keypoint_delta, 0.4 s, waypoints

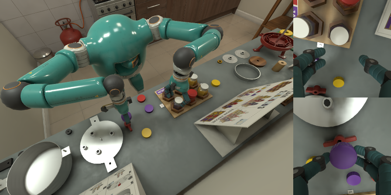R -135 577 298, 0 100 0, -40 0 92, 40, tips 0 -28 145, 12 29 146, -12 29 147. L 111 531 358, 1 100 -3, 63 -3 -78, 62, tips 0 40 145, 12 -39 147, -12 -39 146. Base. Camera 1464, -5 82 58, 100 6 0

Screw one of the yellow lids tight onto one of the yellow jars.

R441470411495500515501499485t500525491i500481495m500479494 L418526440534502550466498447t500499500i500499500m500500500 B500500500
